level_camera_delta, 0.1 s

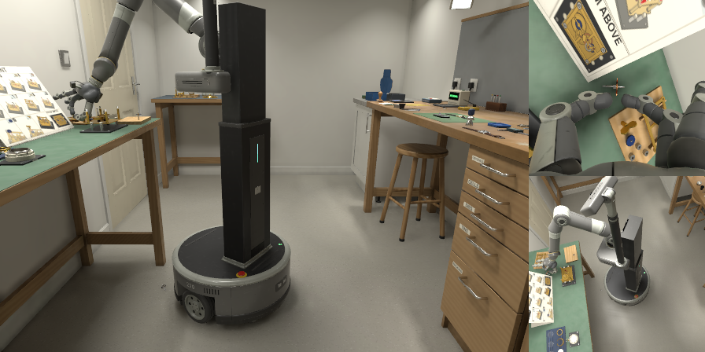R -875 200 1581, -60 79 -11, -72 -47 52, 13, tips 0 -19 158, 30 125 157, 0 17 160, -30 124 157. Base. Camera 1130, 0 30 96, 100 0 0

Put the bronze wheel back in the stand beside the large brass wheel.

R499501500499499500501t500500500i500500500m500500500r500500500
